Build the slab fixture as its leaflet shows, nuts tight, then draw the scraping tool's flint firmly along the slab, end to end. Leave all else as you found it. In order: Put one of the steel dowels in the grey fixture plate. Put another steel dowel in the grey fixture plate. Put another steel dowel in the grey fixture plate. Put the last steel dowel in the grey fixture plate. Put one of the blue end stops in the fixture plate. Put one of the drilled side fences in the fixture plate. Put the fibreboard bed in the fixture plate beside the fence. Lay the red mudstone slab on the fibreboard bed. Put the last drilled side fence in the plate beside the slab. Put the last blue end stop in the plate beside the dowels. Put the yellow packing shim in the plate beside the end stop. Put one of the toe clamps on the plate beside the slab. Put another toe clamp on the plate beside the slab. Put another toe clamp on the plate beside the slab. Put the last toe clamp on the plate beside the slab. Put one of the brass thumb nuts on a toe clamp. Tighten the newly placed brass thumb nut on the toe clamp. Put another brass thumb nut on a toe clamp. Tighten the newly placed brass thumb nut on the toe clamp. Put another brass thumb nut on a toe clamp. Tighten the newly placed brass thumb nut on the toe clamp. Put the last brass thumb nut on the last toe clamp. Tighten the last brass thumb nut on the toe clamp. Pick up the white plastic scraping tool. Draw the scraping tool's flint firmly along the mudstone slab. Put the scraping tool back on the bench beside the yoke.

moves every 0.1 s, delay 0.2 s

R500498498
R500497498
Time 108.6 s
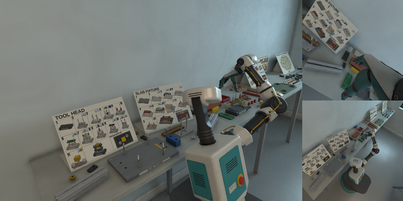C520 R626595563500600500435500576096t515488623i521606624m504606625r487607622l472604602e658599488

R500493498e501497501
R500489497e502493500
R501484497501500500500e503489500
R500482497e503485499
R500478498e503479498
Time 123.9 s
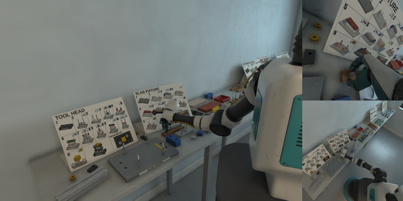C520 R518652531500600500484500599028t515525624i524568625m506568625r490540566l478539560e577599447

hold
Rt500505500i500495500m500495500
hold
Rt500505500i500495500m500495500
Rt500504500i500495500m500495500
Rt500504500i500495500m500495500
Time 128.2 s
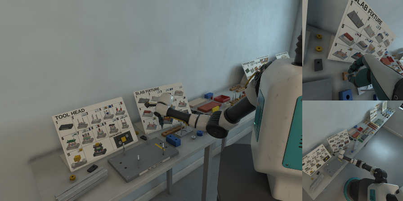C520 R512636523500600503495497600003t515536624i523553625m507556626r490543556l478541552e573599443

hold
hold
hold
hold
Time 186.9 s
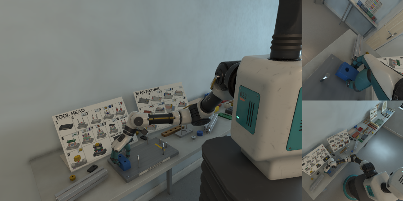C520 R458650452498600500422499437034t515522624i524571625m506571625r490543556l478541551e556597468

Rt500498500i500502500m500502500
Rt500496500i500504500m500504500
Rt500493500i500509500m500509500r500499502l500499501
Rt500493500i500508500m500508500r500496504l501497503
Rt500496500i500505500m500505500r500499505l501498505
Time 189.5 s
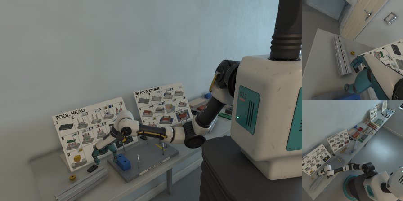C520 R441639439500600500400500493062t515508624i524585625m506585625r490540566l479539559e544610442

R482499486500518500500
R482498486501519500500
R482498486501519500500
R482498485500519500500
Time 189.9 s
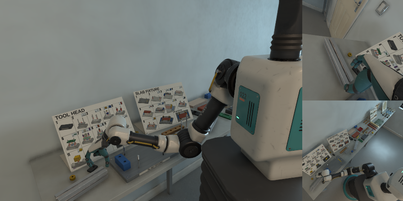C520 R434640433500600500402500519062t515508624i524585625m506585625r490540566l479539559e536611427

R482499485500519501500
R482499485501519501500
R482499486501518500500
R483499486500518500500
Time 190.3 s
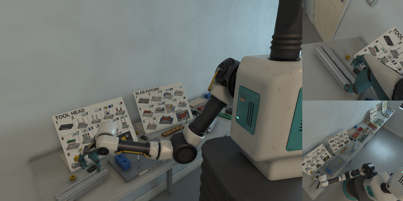C520 R427640427500600500410500544062t515508624i524585625m506585625r490540566l479539559e528608414

R485504487500516500500
R488508489500513500500
R494507493500508500500
hold
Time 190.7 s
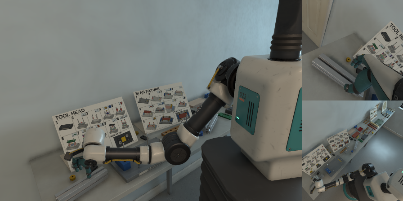C520 R419642422501600500424501565062t515508624i524585625m506585625r490540566l479539559e518601404

hold
hold
hold
R500508496
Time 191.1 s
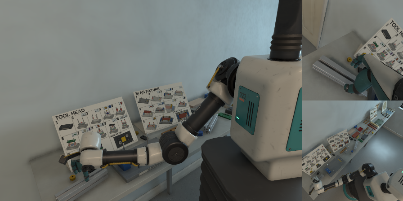C520 R419643421500600500426500567062t515508624i524585625m506585625r490540566l479539559e518600404

R500518493501500501500
R501522494
R502517497
R502509499
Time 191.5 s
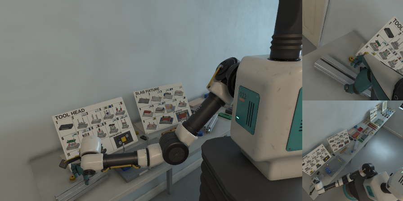C520 R419649419500600501426499567062t515508624i524585625m506585625r490540566l479539559e518600403

hold
hold
hold
Rt500505500i500494500m500495500
hold
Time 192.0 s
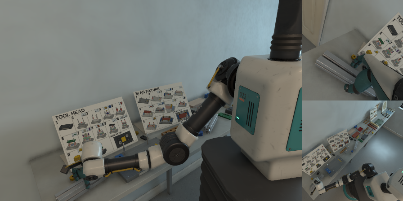C520 R419651419500600501426499567062t515508624i524585625m506585625r490540566l479539559e518600403

Rt500505500m500495500
Rt500504500i500495500m500495500
Rt500504500i500495500m500495500
Rt500504500i500495500m500495500
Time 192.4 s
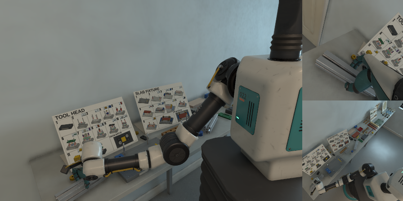C520 R419651419500600501426499567052t515513624i524580625m506580626r490540566l479539559e518600403

Rt500504500i500495500m500495500
Rt500504500i500499500m500495500
Rt499500500m500499500
Rt501516497i499493499m500493498r500500499l500500499
Rt502532491i498484497m499485495r500500497l500500497
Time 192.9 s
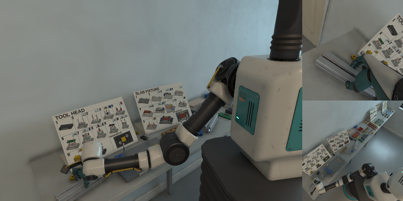C520 R419651420500600501426499567042t515518624i524574625m506574626r490540566l479539559e518600403

Rt504543484i498478494m499479491
Rr500500497
Rt505542483i498477493m499477491r500500497l501501498
Rl501501498
Rr500500497l501501498
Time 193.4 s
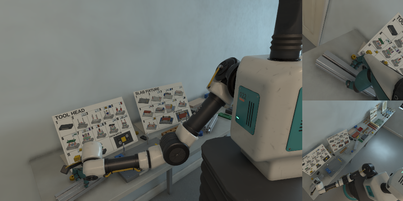C520 R419651419500600501426499567038t515520624i524573625m506573625r490540562l479539556e518600403

R502488501r500500497l500500498
R504470504
R508454511500501500500r500501497l500500498
R515448520500502500500
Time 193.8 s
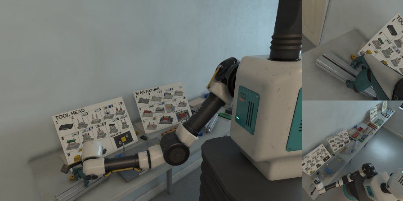C520 R419650420500600501426500567038t516520624i524573625m505573625r490540559l479540554e519600403

R522449528500503500500
R525450532500503500500t504542483r499501499l500501499
R525454532500503500500
R523456531500503500500
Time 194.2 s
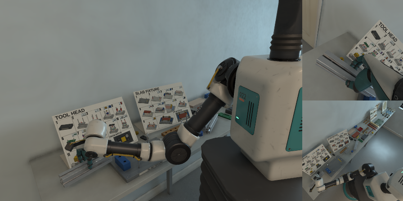C520 R425631429499600500428499569038t516520624i524573625m505573625r490541557l479540552e521603407

R518466523r500502499l500501499
R510479511500501499500
hold
hold
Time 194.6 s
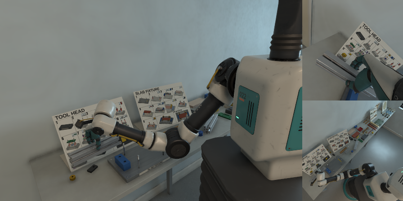C520 R433616440500600500430500572038t516520624i524573625m505573625r490543556l478542551e522604418

R500497499
hold
B494497500
B485491500
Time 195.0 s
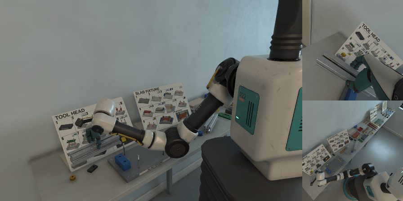C520 R432616440500600500430500572038t516520624i524573625m505573625r490543556l478542551e522603418

B475485500
B467481500
B463479499
Rt503542483i497477493m500478492 B465479499
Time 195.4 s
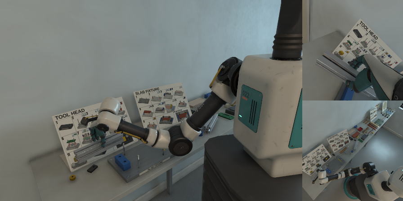C520 R438616445500600500430500572038t516520624i524573625m505573625r490543556l478542551e527604422

B471483500
B479488500
hold
hold
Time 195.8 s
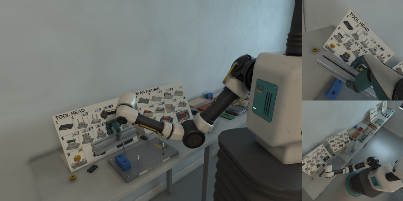C520 R453616456500600500431500572038t515520624i523573625m506573625r490543556l478542551e539603432

hold
hold
hold
hold
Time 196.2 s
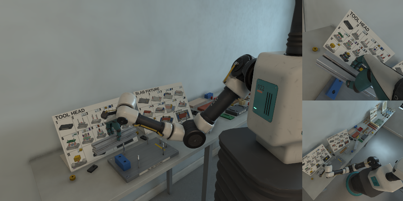C520 R452616455500600500431500572038t515520624i523573625m506573625r490543556l478542551e541603433

hold
hold
hold
R510500511500501500500
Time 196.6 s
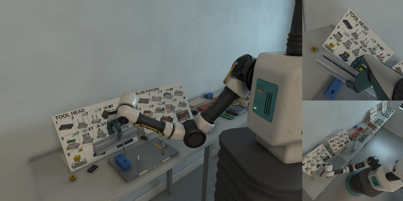C520 R453616457500600500431500572038t515520624i523573625m506573625r490543556l478542551e542603434

R522503526500503500500
R533506540500504500500
R536506544500504500500
R536507544501504500500
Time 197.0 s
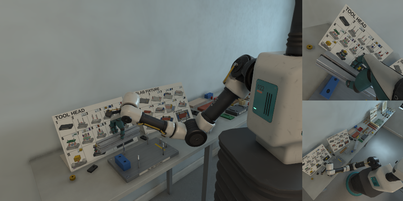C520 R457618463500600500432500574038t515520624i523573625m506573625r490543556l478542551e545605438

R533506540501504500500
R527508532500504500500
R520508523
R512506512
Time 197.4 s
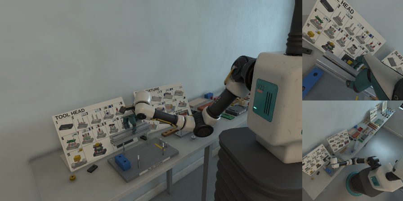C520 R471622482500600500437500578038t515520624i523573625m506573625r490543556l478542551e561606463

hold
hold
R500497499
hold
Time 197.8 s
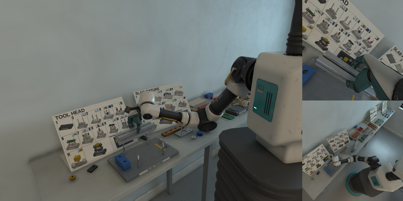C520 R473624486500600500438500578038t515520624i523573625m506573625r490543556l478542551e565605468

R501500500
R501504500
R501505500
hold
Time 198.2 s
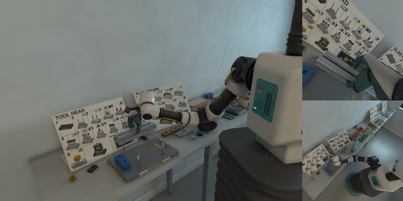C520 R473625486500600500438500578038t515520624i523573625m506573625r490543556l478542551e565605468

hold
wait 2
R501499498
R501502498
R501504498
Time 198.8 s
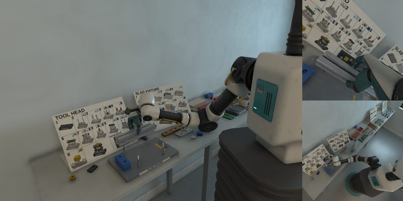C520 R473627486500600500438500578038t515520624i523573625m506573625r490543556l478542551e565605468

R501504499
R501503499
R501503499
R501504499
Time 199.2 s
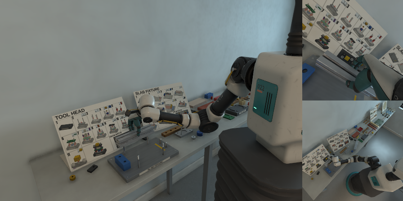C520 R473629486500600500438500578038t515520624i523573625m506573625r490543556l478542551e566606467

R501504499
R501504499
R500503499
R500503499
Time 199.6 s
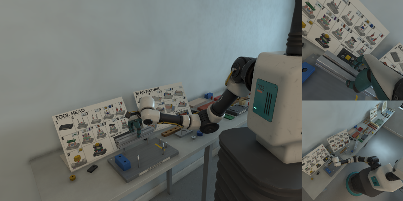C520 R473632486500600500438500578038t515520624i523573625m506573625r490543556l478542551e567606466

R500503499t503542483
R501503499
R501504499
R501503499
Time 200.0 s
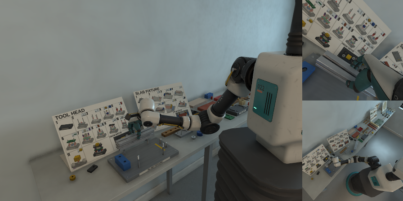C520 R473634486500600500438500578038t515520624i523573625m506573625r490543556l478542551e567607465

R501504499
R501503499
R501504499
R501503499
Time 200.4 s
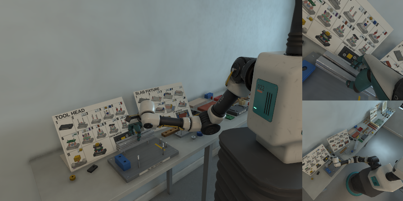C520 R473637486500600500438500578038t514520624i523573625m506573625r490543556l478542551e568608465

R501504499
R501504499
R501506499
R501508499
